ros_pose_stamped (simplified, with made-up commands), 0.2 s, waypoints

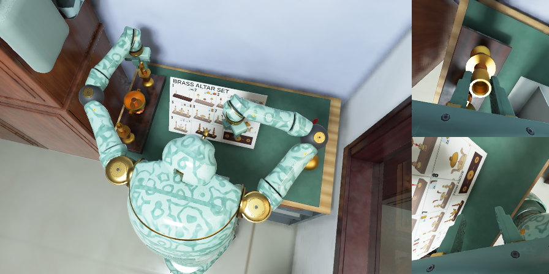R 400 -101 266, 0 -1 -100, -76 -65 0, 47. L 628 384 198, 0 0 -100, 19 -98 0, 28. Base. Camera -72 -143 1444, 33 11 -94, 26 -96 -2
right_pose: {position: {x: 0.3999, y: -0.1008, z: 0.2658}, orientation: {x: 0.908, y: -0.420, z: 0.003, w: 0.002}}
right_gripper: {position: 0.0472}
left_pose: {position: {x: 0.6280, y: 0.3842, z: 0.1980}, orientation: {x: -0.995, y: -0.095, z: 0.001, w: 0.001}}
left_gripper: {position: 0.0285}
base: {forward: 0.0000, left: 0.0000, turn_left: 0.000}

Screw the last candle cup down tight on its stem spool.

left_pose: {position: {x: 0.6273, y: 0.3838, z: 0.1983}, orientation: {x: -0.990, y: 0.144, z: 0.001, w: 0.001}}
left_gripper: {position: 0.0225}
